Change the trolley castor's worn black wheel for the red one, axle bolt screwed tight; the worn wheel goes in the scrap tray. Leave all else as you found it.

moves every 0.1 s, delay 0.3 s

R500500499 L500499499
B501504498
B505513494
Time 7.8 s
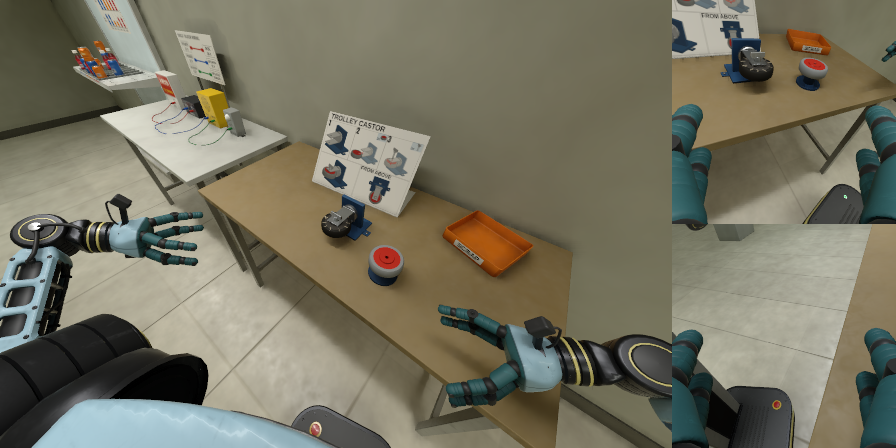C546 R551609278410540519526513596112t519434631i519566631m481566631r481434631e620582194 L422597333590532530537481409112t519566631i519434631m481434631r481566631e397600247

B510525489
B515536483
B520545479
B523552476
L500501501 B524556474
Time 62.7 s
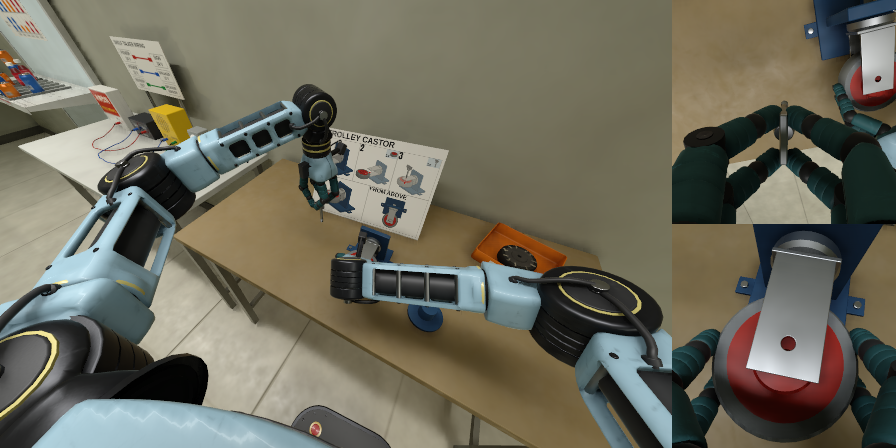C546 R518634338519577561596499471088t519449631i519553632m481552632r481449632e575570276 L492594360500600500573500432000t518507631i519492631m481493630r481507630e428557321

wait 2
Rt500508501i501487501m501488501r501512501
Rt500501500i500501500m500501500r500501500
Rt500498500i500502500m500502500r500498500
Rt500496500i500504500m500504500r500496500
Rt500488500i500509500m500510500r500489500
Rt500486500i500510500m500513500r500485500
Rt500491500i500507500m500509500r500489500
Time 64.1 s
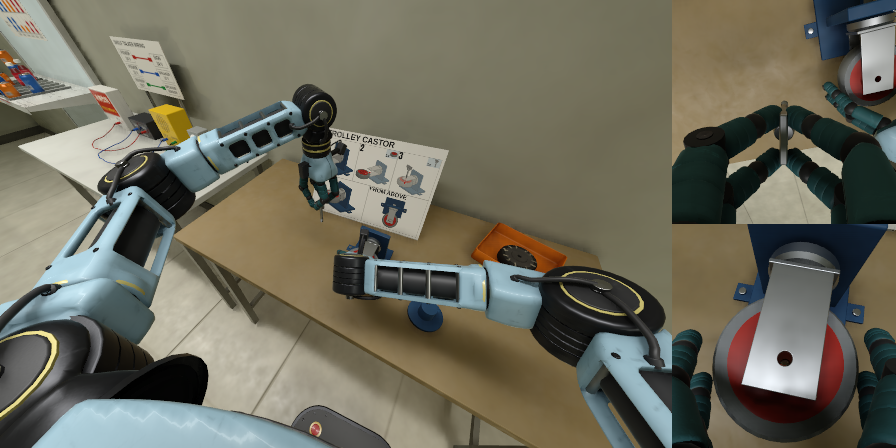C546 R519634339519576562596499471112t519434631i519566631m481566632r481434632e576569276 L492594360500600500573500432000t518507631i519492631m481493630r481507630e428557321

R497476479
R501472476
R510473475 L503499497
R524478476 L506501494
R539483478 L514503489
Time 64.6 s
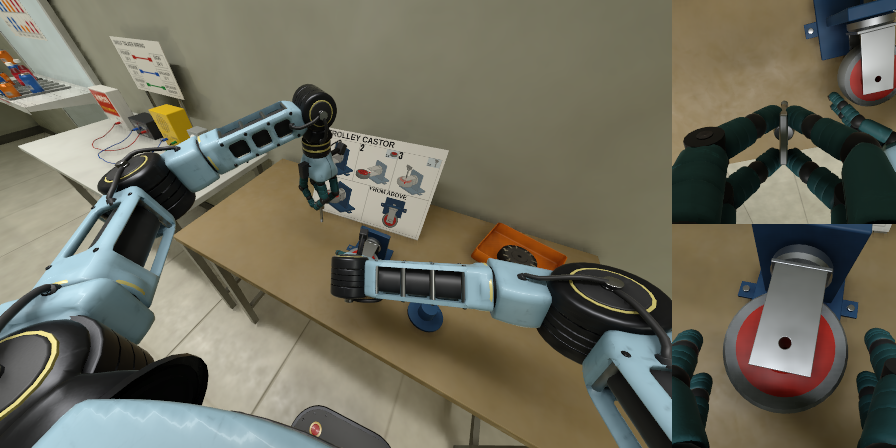C546 R518629335519576562596500471112t519434631i519566631m481566632r481434631e577567276 L492594360500600500573500432000t518507631i519492631m481493630r481507630e428557321

R552489481 L522507483
R562493483 L531510476
R566495484 L537513471
R567495484 L541514467
R567495484 L543514466
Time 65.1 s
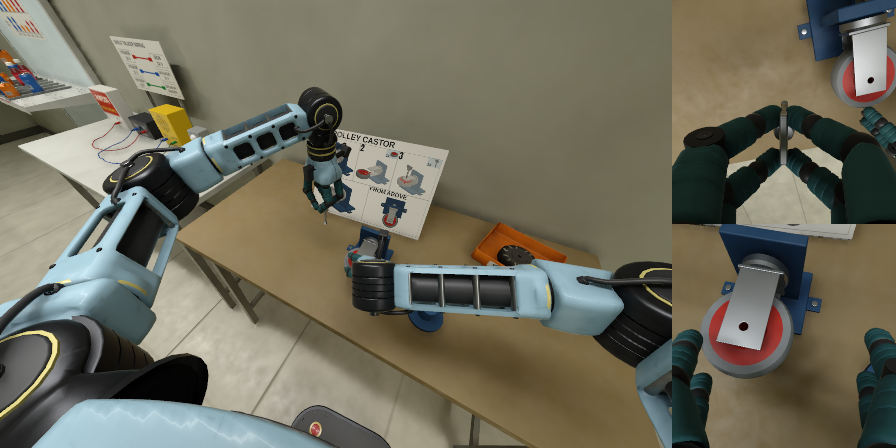C546 R528621326519576562596500471112t519434631i519566631m481566632r481434631e590562271 L495595358500600500573500432000t518507631i519492631m481493630r481507630e430557321

R565496484 L541515467
R559496485 L536516471
R548497488500501500500 L528515478
R535498491 L518514485
R522498495 L510512491
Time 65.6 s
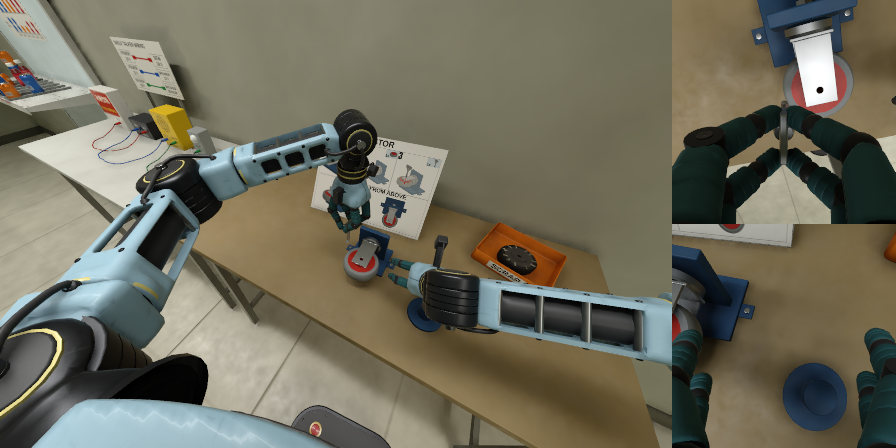C546 R555619320518576562596500471112t519434631i519566631m481566632r481434631e611558254 L511601346499600500573500432000t518507631i519492631m481493630r481507630e439560323

L504509495
L501506498
hold
R500499499
L499499499
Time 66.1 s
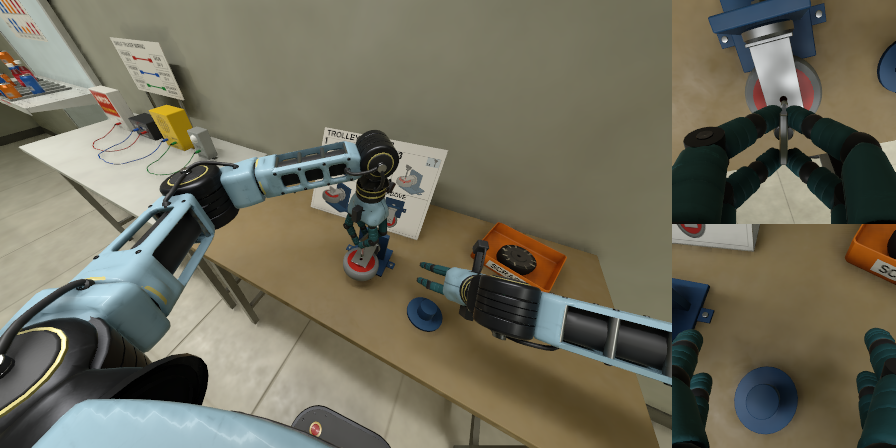C546 R569618317519576562596500471112t519434631i519566631m481566632r481434631e619557241 L519607340500600500573500432000t518507631i519492631m481493630r481507630e445563324

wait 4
R499500499
R498500499
hold
hold
hold
L499500499
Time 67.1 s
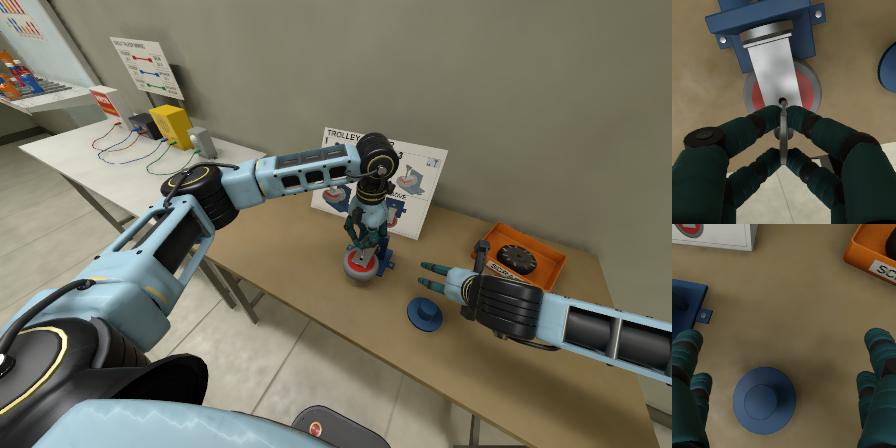C546 R569618317519576562596500471112t519434631i519566631m481566632r481434631e620557241 L519608340500600500573500432000t518507631i519492631m481493630r481507630e445563324

L499501499
L498503500
L498506500
L498508500
L499510499
L499511499
L499512499
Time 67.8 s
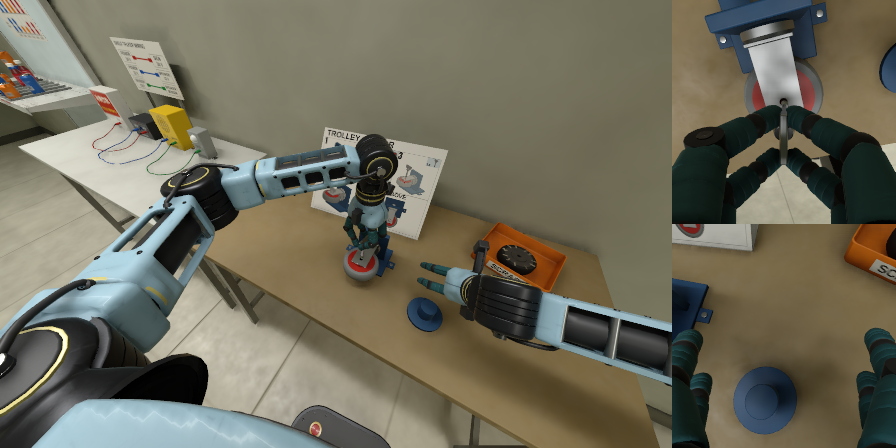C546 R569618317519576562596500471112t519434631i519566631m481566632r481434631e619557241 L519609340500600500573500432000t518507631i519492631m481493630r481507630e445563324

L499510499
L499508499
hold
Li500543463m500542458
hold
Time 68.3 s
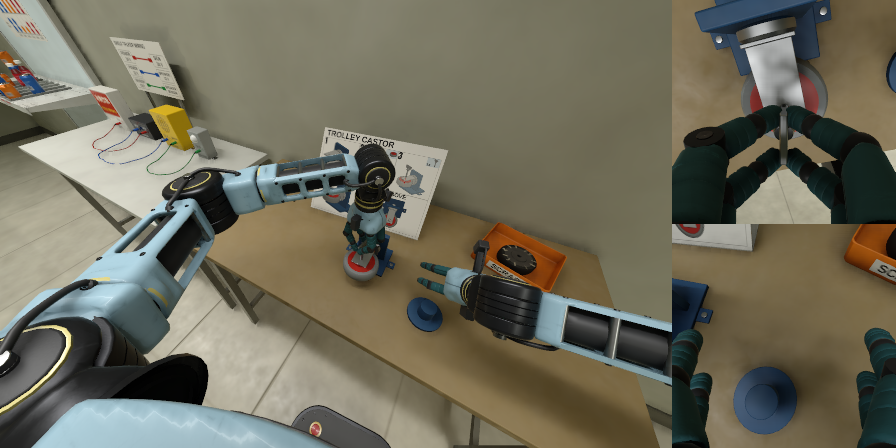C546 R569618317519576562596500471112t519434631i519566631m481566632r481434631e619557241 L519613340500600500573500432000t518507631i519492631m481493630r481507630e444565323

hold
L500503499
L500506499
L499511499
L499514499
L499514499
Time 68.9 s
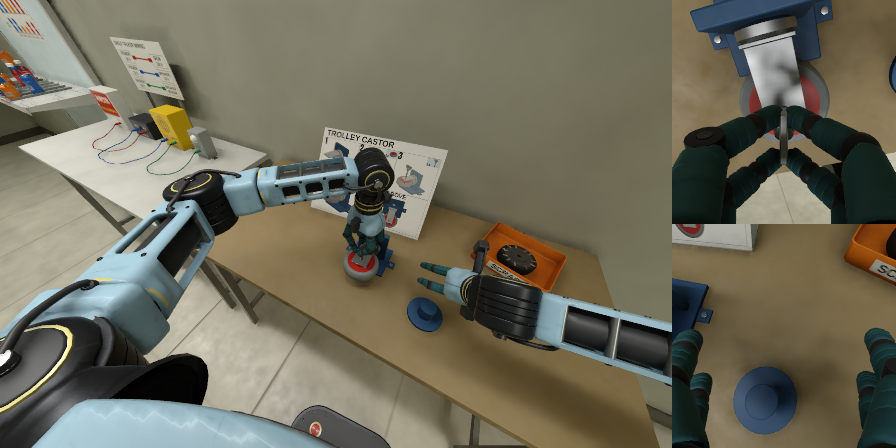C546 R569618317519576562596500471112t519434631i519566631m481566632r481434631e619557241 L519615340500600500573500432000t518507631i519492631m481493630r481507630e444566323

L499512499
L499509499
L499507499501503500500
L500504499500521500500
L500501500500542500500
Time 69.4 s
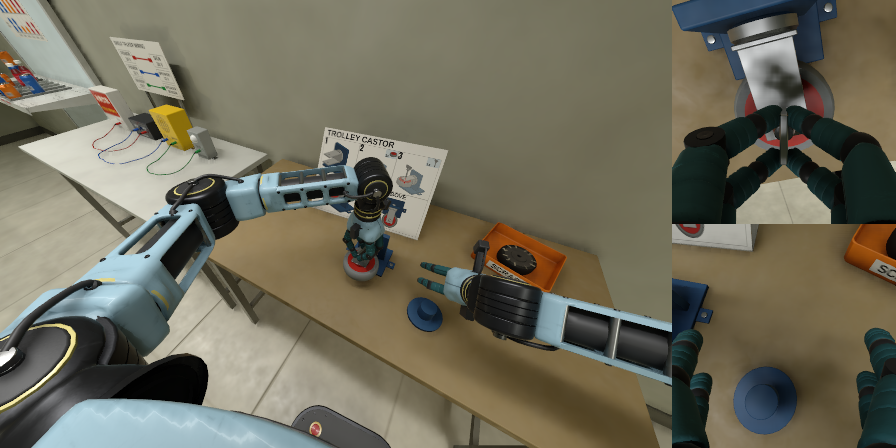C546 R569618317519576562596500471112t519434631i519566631m481566632r481434631e619557241 L519620340500600500573500432000t518507631i519492631m481493630r481507630e444568323

L500501500500558500500
L500501500500562500500
L500501500500547500500
hold
L501501499500511501500
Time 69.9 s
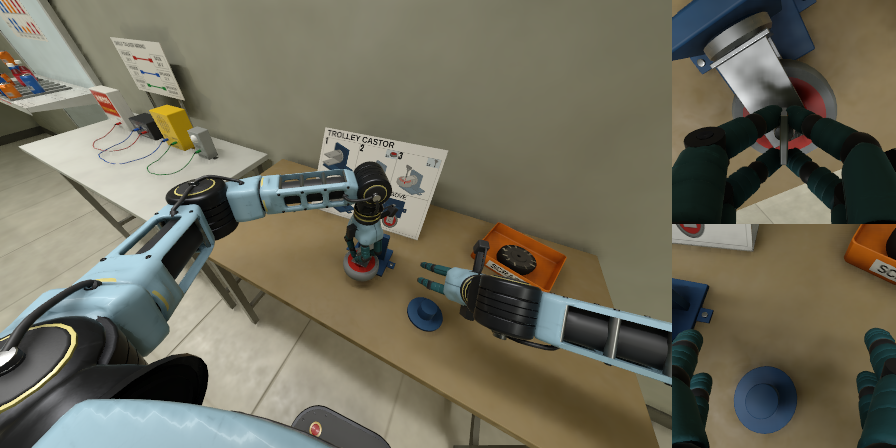C546 R569618317519576562596500471112t519434631i519566631m481566632r481434631e620557241 L519622340500600501552500414000t518507631i519492631m481493630r481508630e444568323

hold
hold
hold
Lt500485493i500525485m500526483r500474484
L501500499t500501500i500500501m500501500r500500499
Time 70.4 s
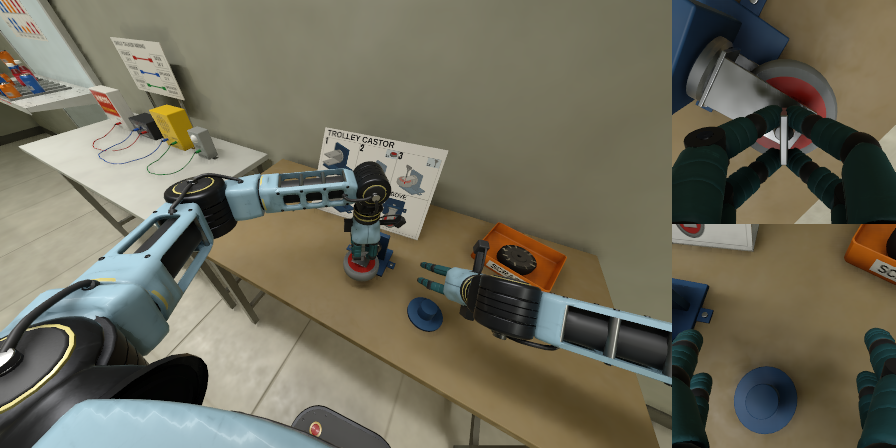C546 R569618317519576562596500471112t519434631i519566631m481566632r481434631e620557241 L519622340500600501504501400000t518507631i519492631m481493630r481508630e444567323

Lt500502500i500498500m500498500r500502500
Lt500504500i500496500m500496500r500504500
Lt500507500i500493499m500493500r500506500
Lt500507500i500493499m500492500r500507500
L499499499t500505500i500495500m500496500r500504500
R499499499 Lt500501500i500498500
hold
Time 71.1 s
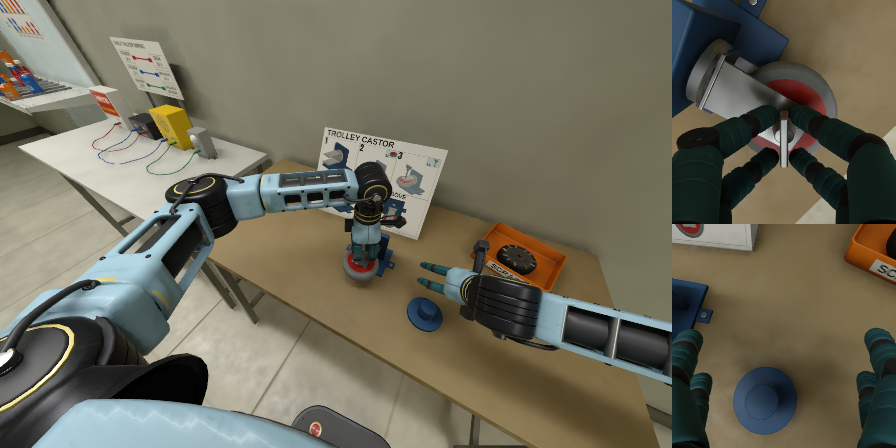C546 R569618317519576562596500471112t519434631i519566631m481566632r481434631e619557241 L519622340500600501504501400011t518514631i519487631m481487631r481513631e444567323

L499499499
L499497499
L499492499
L500486499
L500481498
L501482498
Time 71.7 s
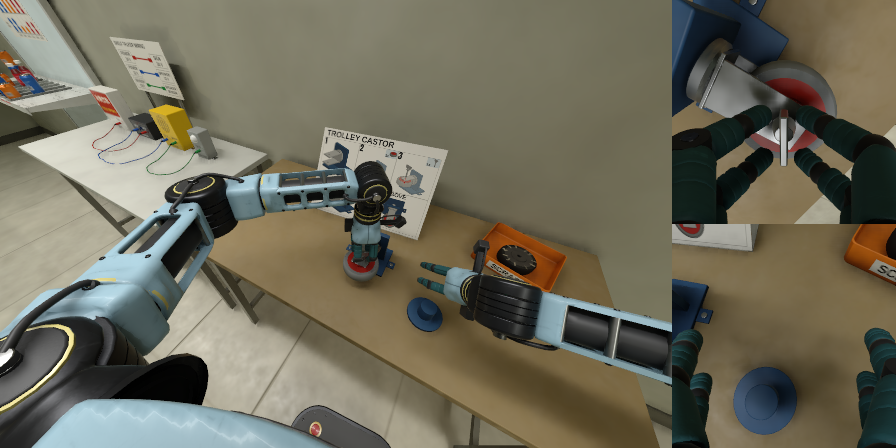C546 R569618317519576562596500471112t519434631i519566631m481566632r481434631e619557241 L519622340500600501504501400016t518516631i519484631m481484631r481516631e444567323

hold
hold
hold
hold
L499499497501497494500t500495500i500505500m500504500r500496500
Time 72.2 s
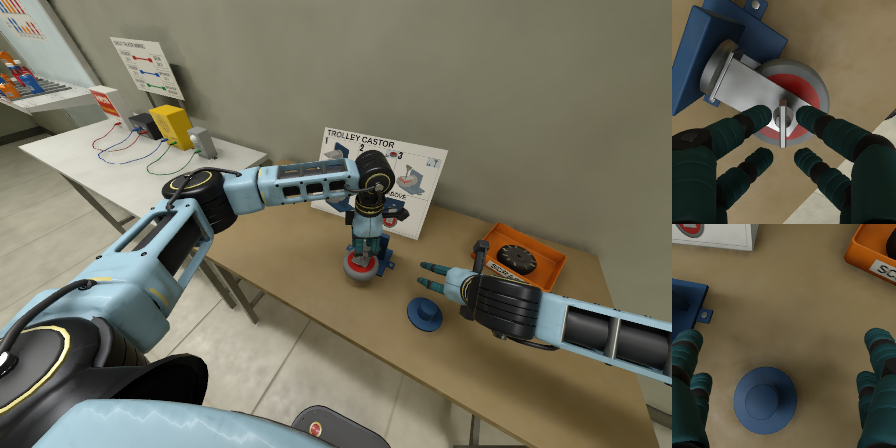C546 R569618317519576562596500471112t519434631i519566631m481566632r481434631e619557241 L519616340500600501504501400016t518516631i519484631m481484631r481516631e444565323

L500498495502493488500
L499498494504490484500t500495500i500505500m500504500r500496500
L499498494504489483500t500495500i500505500m500504500r500496500
L499498493504489482500t500495500i500505500m500504500r500496500
L500498493504489482500t500495500i500505500m500504500r500496500
L500499493504489482500t500496500i500505500m500504500r500496500
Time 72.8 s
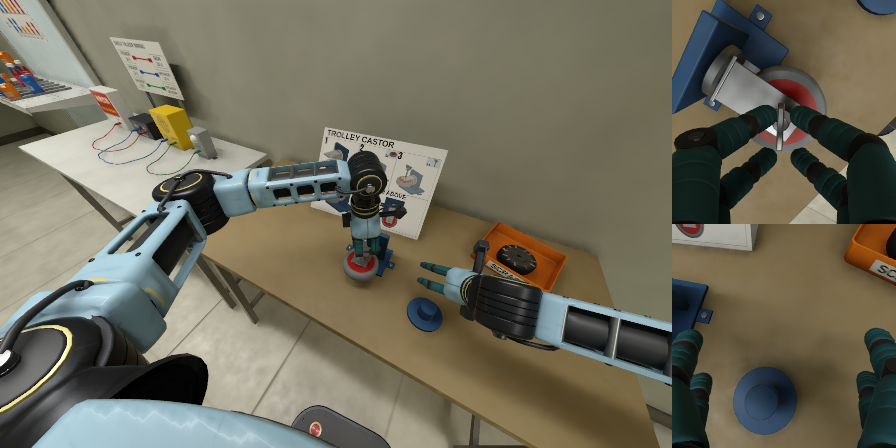C546 R569618317519576562596500471112t519434631i519566631m481566632r481434631e619557241 L519615339507600502508502400009t518512631i519487631m481487631r481513631e439566323

L501499493504489482500i500504500m500504500r500496500
L500499493504489482500m500504500r500496500
L500498493504489482500t500496498i500506498m500503499r500497499
L500498493504489482500t500494498i500507497m500505498r500495498
L501500493504490483500i500507497
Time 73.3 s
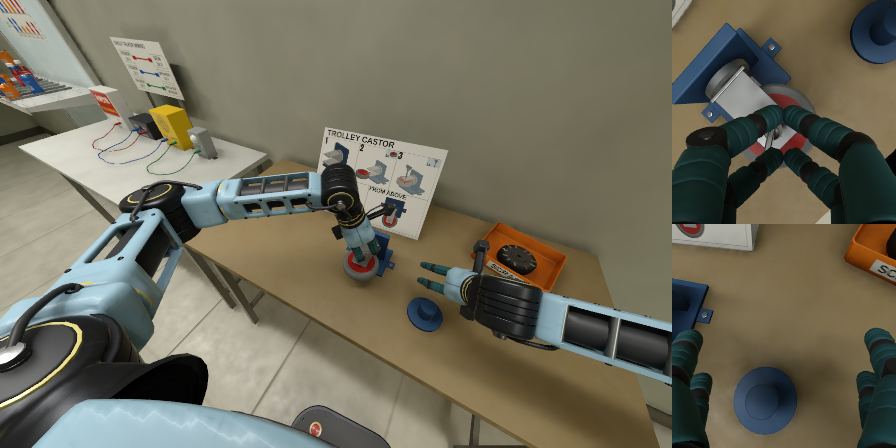C546 R569618317519576562596500471112t519434631i519566631m481566632r481434631e620557241 L520615337531594512525504403000t518506632i519492632m481492631r481508631e426569319

L501507494503493487500t500495498
L499513497
L494513501
L488510506t500496498
L484506510
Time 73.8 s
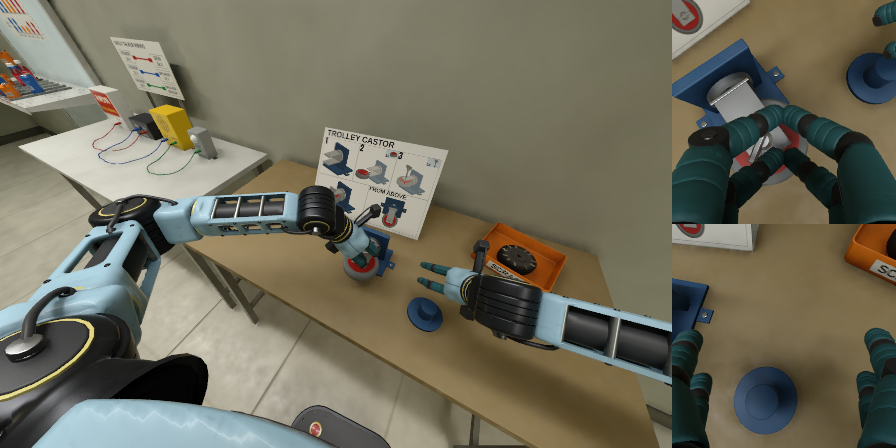C546 R569618317519576562596500471112t519434631i519566631m481566632r481434631e620557241 L521614335550583523540501409000t518505632i519493632m481493631r481506631e417572314

L484502515t500497498i500506497
L489500523500498500500
L496500528500497500500
L507500529500496500500
L518500525500496500500i500505497r500496498
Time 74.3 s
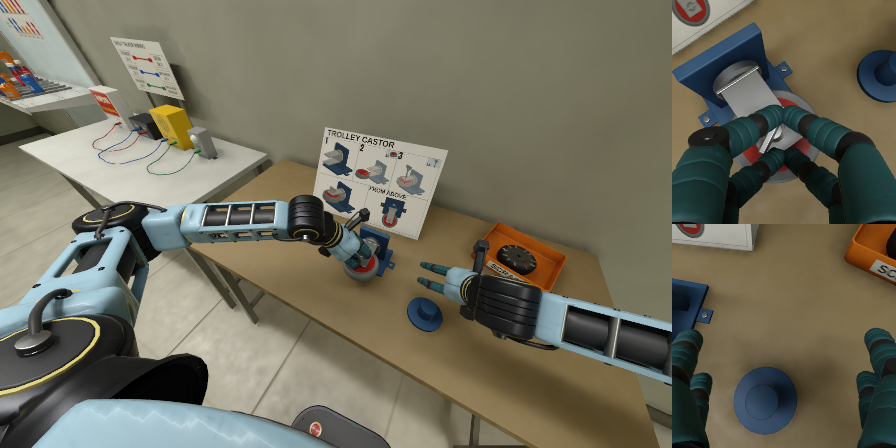C546 R569618317519576562596500471112t519434631i519566631m481566632r481434631e620557241 L517619338554581525542500409000t518505631i519493632m481494631r481507631e412573311

L527499515501496500500t500497498m500503498
L532499503501495500500
L531499490501495500500i500505498
L527500478501495500500
L517501470501495500500m500505498
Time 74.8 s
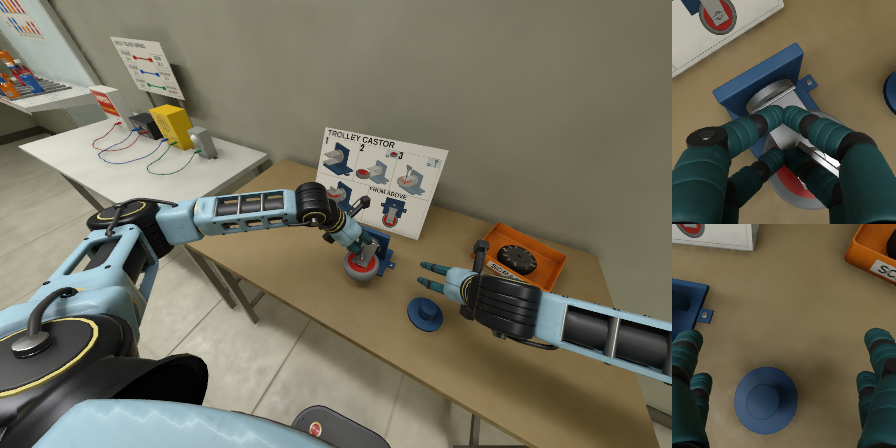C546 R569618317519576562596500471112t519434631i519566631m481566632r481434631e620557241 L520619348552581527547500411000t518506631i519493631m481494631r481506630e418574314

L505501466500495500500t500498499
L491500468500495500500i500504498r500498499
R499499499 L479500474500495500500t500497499
L471500483500495500500t500498499
L466502494500495500500
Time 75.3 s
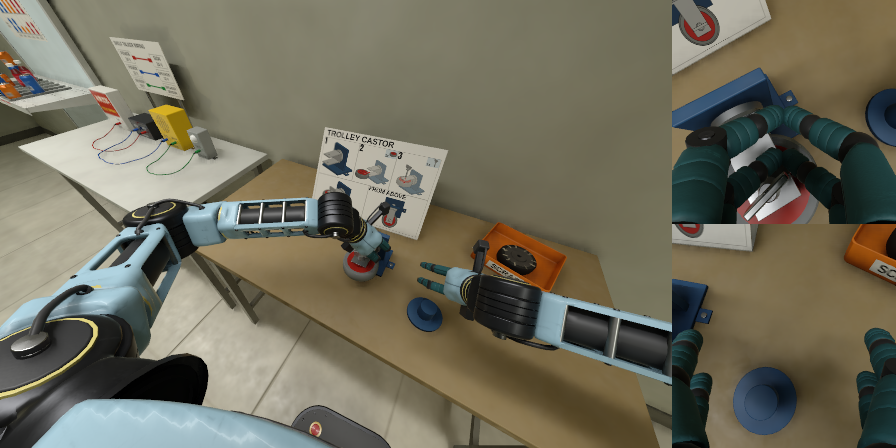C546 R569618317519576562596500471112t519434631i519566631m481566632r481434631e619557241 L529619341550581531552500415000t518506631i519493631m481492631r481505630e425576317

L468502508500495500500
L473501519499495500500
L484500528499495500500
L495500532500495500500m500502499
L508499531501495500500
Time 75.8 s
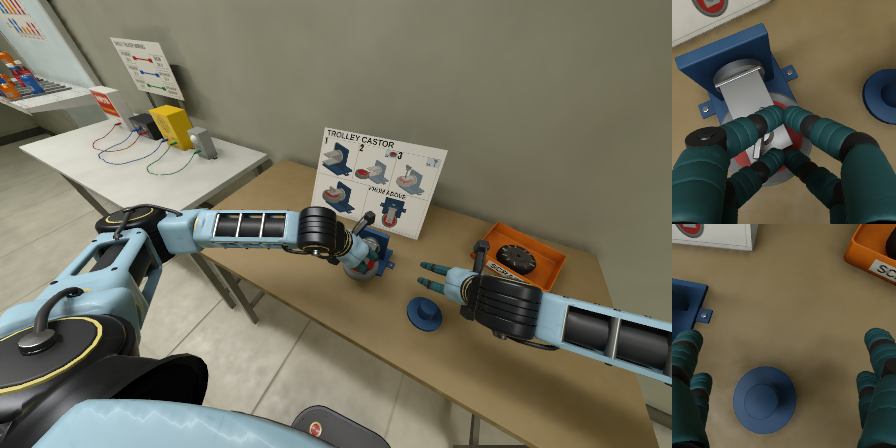C546 R569618317519576562596500471112t519434631i519566631m481566632r481434631e620557241 L519619336548581535558501419000t518506631i519493631m481494630r481507630e416576313

L518499525501495500500t500497499
L527499515500495500500t500498499
L531500504500495500500r500497499e533506513
L531500490501495500500e531505511
L527501479501495500500
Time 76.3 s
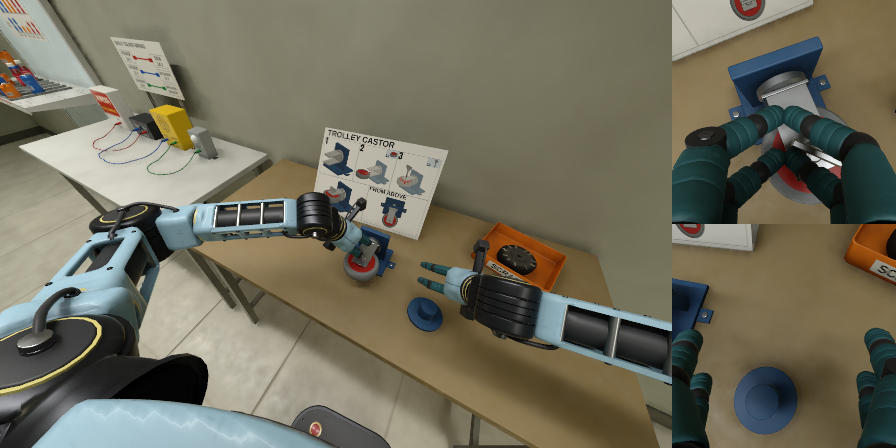C546 R569618317519576562596500471112t519434631i519566631m481566632r481434631e620557241 L517619348545581538564500423000t518506631i519493631m481494630r481506630e417575314

L517501470501495500500m500504498r500500499
L506500466500495499500r500500499
L491499468500495499500
L480500473500495500500t500497499
L472501484500495500500t500498499r500498499
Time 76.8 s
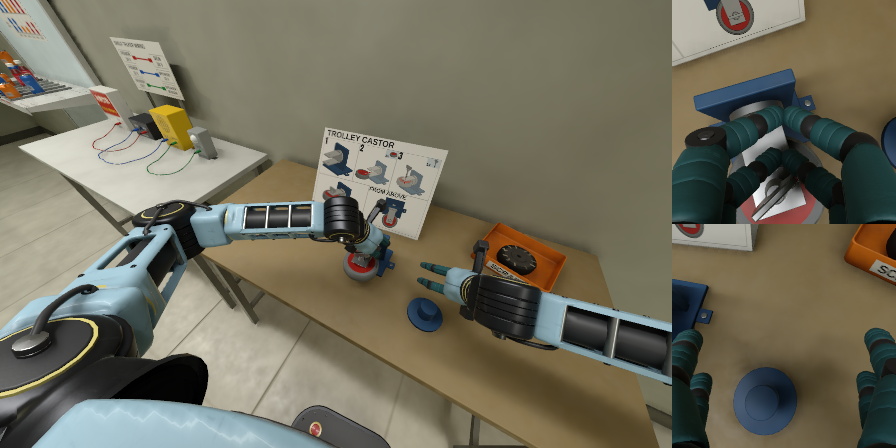C546 R569618317519576562596500471112t519434631i519566631m481566632r481434631e619557241 L528619344542581541569501428000t518506630i519493631m481492631r481506630e428578317

L470502495500495500500m500503499r500498500
L477502502i500503498
L486501503
hold
hold
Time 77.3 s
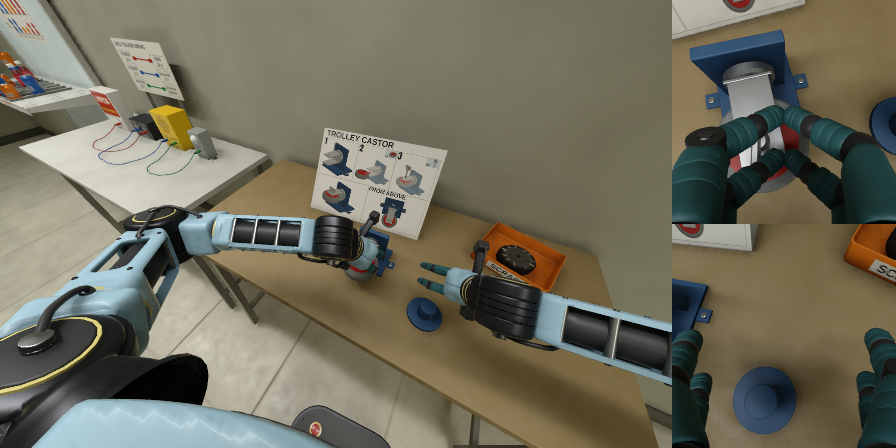C546 R569618317519576562596500471112t519434631i519566631m481566632r481434631e619557241 L521619336540580544574500433000t518506630i519493631m481494630r481507630e423578316

hold
hold
L491500507500498500500
L484500515500497500500
L486500524500496500500
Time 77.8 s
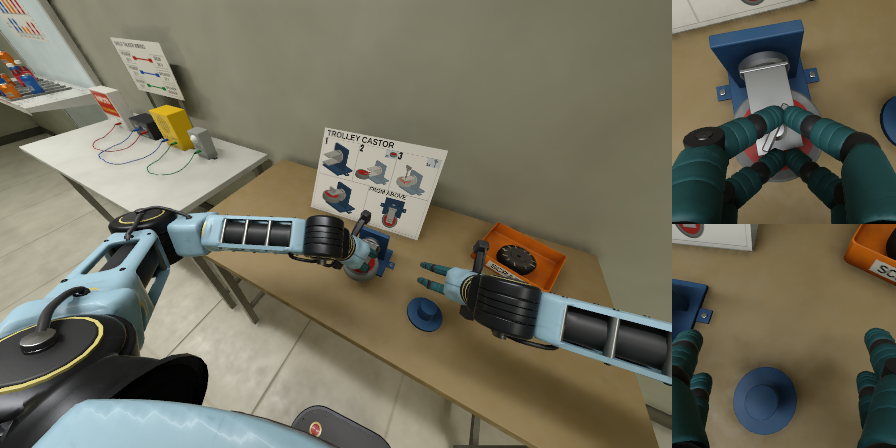C546 R569618317519576562596500471112t519434631i519566631m481566632r481434631e619557241 L518619337539581544575500434000t518506630i519493630m481495629r481508631e420578314

L494499529500495500500
L507500529500495500500
L518499525500495500500r500495498
L527499515501495500500
L532499504501495500500
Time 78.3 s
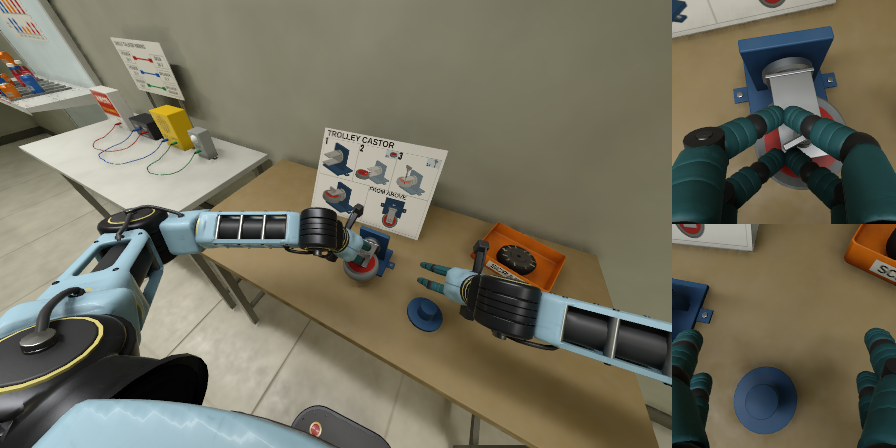C546 R569618317519576562596500471112t519434631i519566631m481566632r481434631e620557241 L515620342538581546577500436000t518506630i519493630m481494630r481508631e418576314

L532501490501495500500r500499500
L527501479500495500500
L517501470500495500500
L505500467501495500500r500499499
L491499469501495500500t500497499
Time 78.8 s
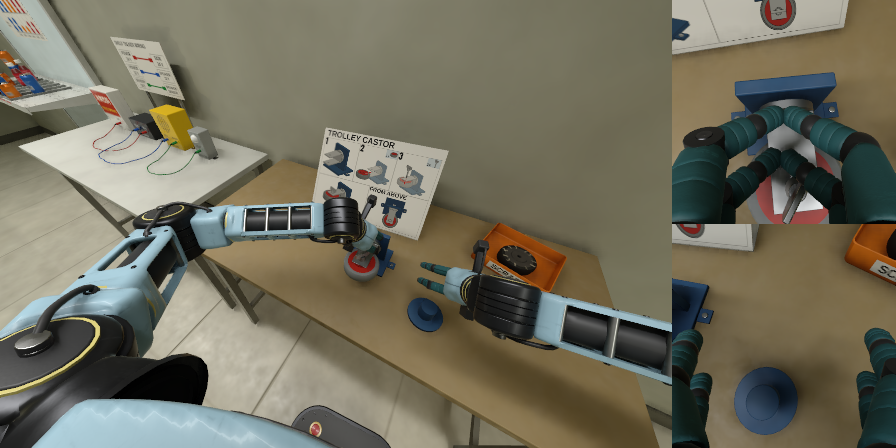C546 R569618317519576562596500471112t519434631i519566631m481566632r481434631e620557241 L524619349534581548582500442000t518506630i519493630m481492631r481504629e429578317

L480500472500495500500t500498499
L471502481499495500500
L466502493499495500500
L467501507500495500500r500497499
L472501519500495500500
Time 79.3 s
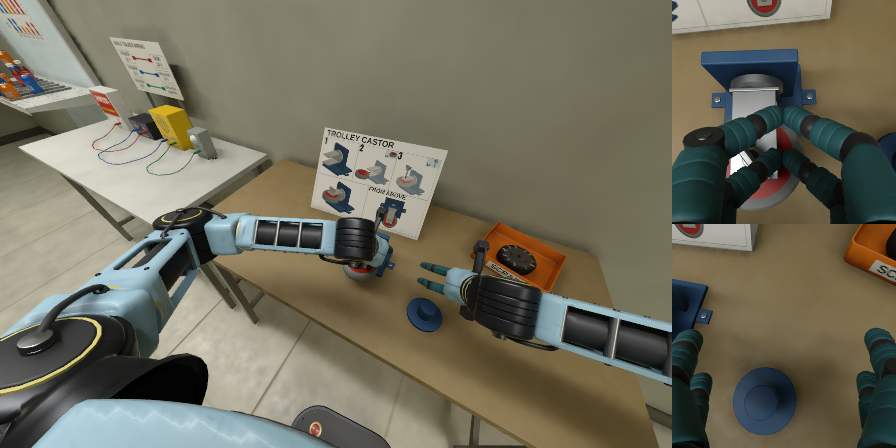C546 R569618317519576562596500471112t519434631i519566631m481566632r481434631e619557241 L525619338530580551586501448000t518506630i519493630m481493630r481506630e433581317

L482500527500495500500
L494500532500495500500
L507499530500495500500
L518500526500495500500
L527499515501495500500
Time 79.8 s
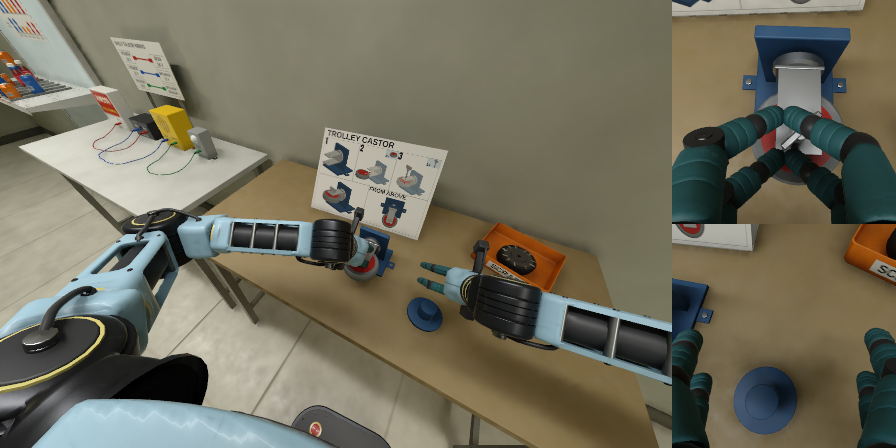C546 R569618317519576562596500471112t519434631i519566631m481566632r481434631e620557241 L514620341527581552589500454000t518506630i519493630m481494630r481507630e423579315

L532500505501495500500
L532501492501495500500
L527501480501495500500
L516500470501495500500
L505498467500496500500
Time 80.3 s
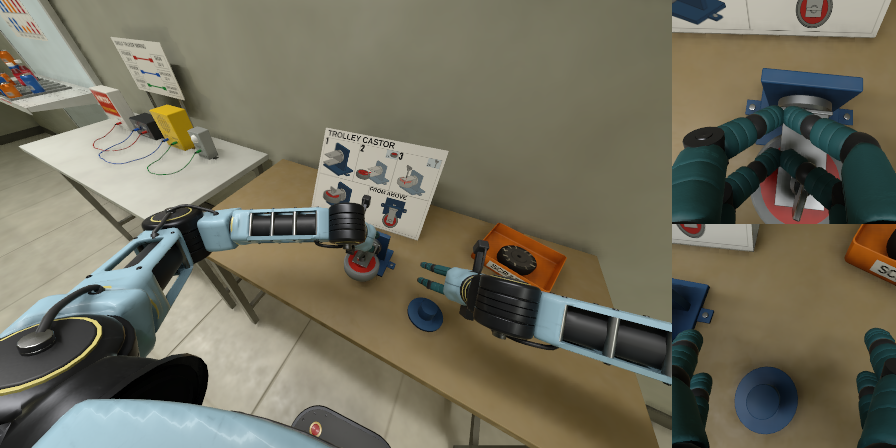C546 R569618318519576562596500471112t519434631i519566631m481566632r481434631e620557241 L521620350523581554592500461000t518506630i519493630m481492631r481504629e432580318

L497498474500497500500
L494497484
L496490495
L499484502
L501484505500501499500
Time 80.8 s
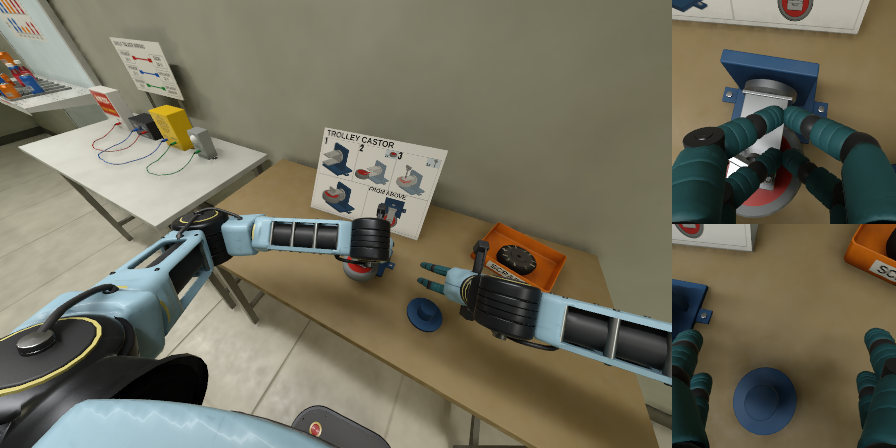C546 R569618317519576562596500471112t519434631i519566631m481566632r481434631e619557241 L527619341520581556594500466000t518506630i519493630m481492630r481506630e440582318

L501490503
hold
L499498499500500500500
L499499499
hold
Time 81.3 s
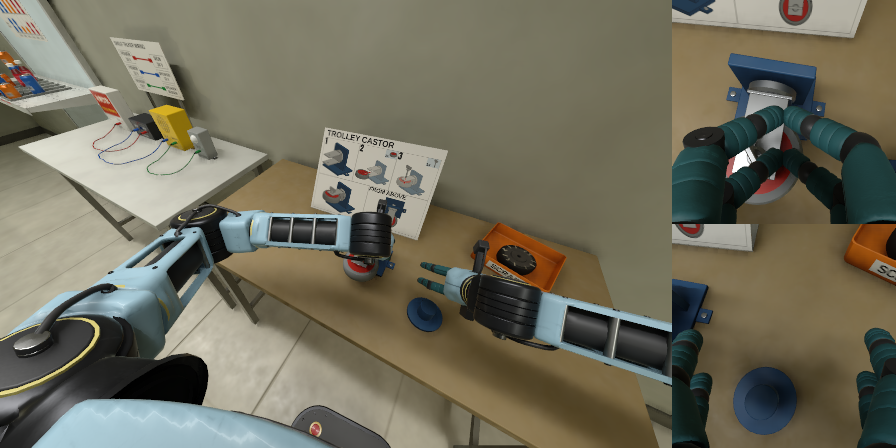C546 R569618317519576562596500471112t519434631i519566631m481566632r481434631e619557241 L526615341520581556594500466000t518506630i519493630m481493630r481506630e440581319

L499500499498498500500t500501500i500502499m500502499r500499500
L497500499494494500500t500508501i500494501m500495501r500506501
L496500499490489500500t500515501i500485501m500487501r500514501
L495501499486486500500t500516501i500484501m500485501r500515501
L494501499484484500500t500510500m500489500
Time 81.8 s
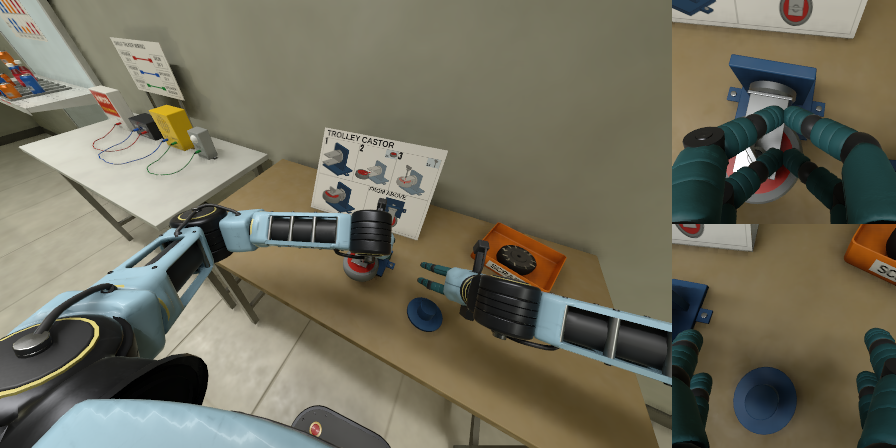C546 R569618317519576562596500471112t519434631i519566631m481566632r481434631e619557241 L526615341519581555595500467000t518507630i519493630m481493630r481506630e440581319

L493501499483483500500i500495500
L493501499483482500500r500502500
L493501499483482500500t500499500
L493501499483482500500
L493501499483483500500i500501500e505493503
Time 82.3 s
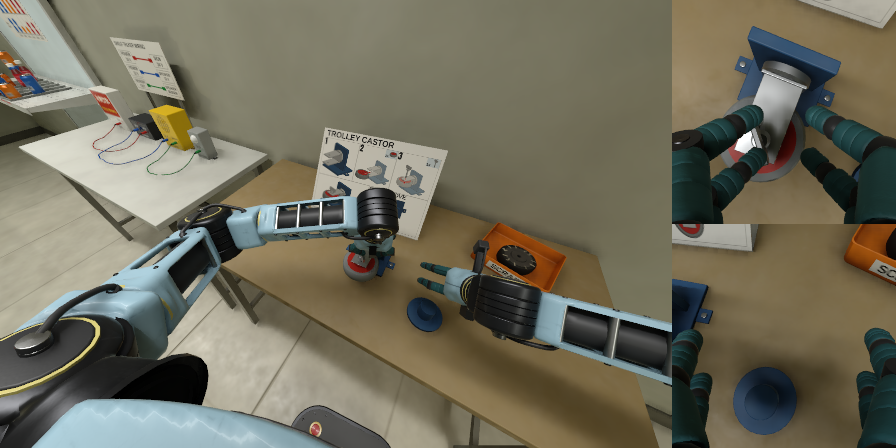C546 R569618317519576562596500471112t519434631i519566631m481566632r481434631e619557241 L524616341509591540599495488029t518523631i519478631m481479631r481521631e444581319

L492501500483483500500m500501500e502485506
L492501500483483500500t500499500r500499500e499483506
L493501500484483500500i500501500e501488504
L493501500485484500500e500493502
L495500499488488500500e501494502
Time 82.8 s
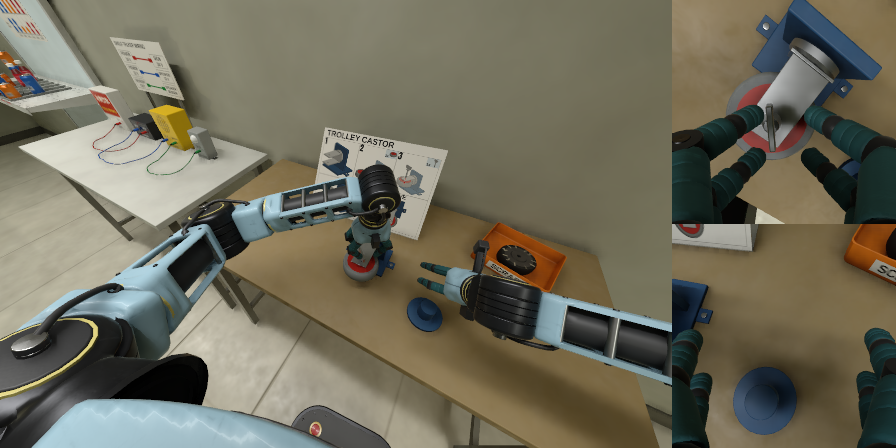C546 R569618317519576562596500471112t519434631i519566631m481566632r481434631e619557241 L521616340502598520599495512028t518522631i519478631m481478631r481522631e446580320

hold
L498500499497497500500
hold
hold
L499502499500502500500t500495500i500505500m500505500r500495500
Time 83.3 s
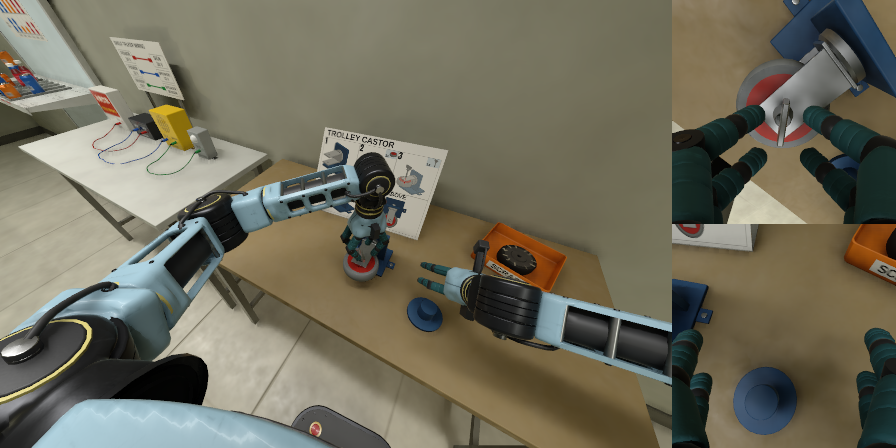C546 R569618317519576562596500471112t519434631i519566631m481566632r481434631e619557241 L519617340500600501595500532026t518521631i519479631m481479631r481521631e446576321

L500506499500504500500
L500510500500507500500t500495500i500505500r500495500
L500513500500509500500t500495500i500505500m500505500r500495500
L500513500500509500500t500495500i500505500m500505500r500495500
L500511499500508500500t500495500i500505500r500495500
L500507499t500495500i500505500m500505500r500495500
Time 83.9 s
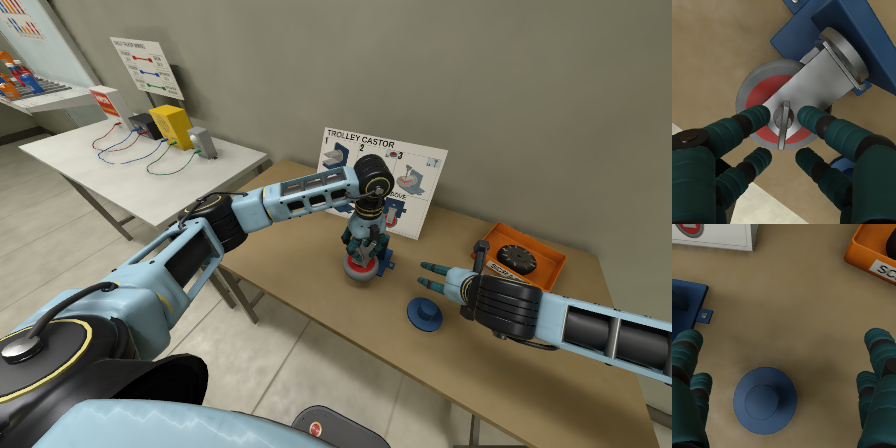C546 R569618317519576562596500471112t519434631i519566631m481566632r481434631e619557241 L519619340500600500596500529017t518517631i519483631m481483631r481517631e446576321

Lt500495500i500505500m500505500r500495500
Lt500495500i500503500m500502500r500495500
Lt500497500i500500499m500499500r500495500
Lt500494497i500510496m500510496r500491496
Lt500482489i500529483m500529483r500474483
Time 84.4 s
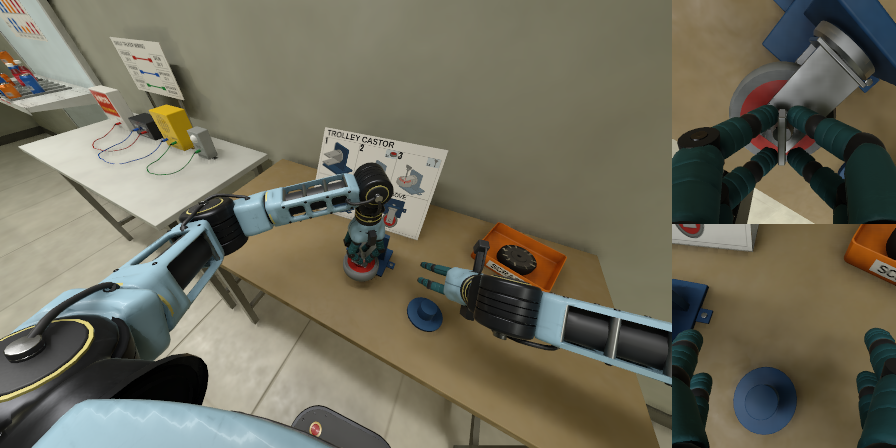C546 R569618317519576562596500471112t519434631i519566631m481566632r481434631e619557241 L519623340500600500598500520005t518510631i519489631m481488631r481510631e446577321

Lt500473481i500542467m500542467r500462468
L499499499501503500500t500471479i500544462m500544462r500460463
L500499499501516500500r500460464
L500499499500531500500m500543463
L500499500500542500500
L500499500500548500500
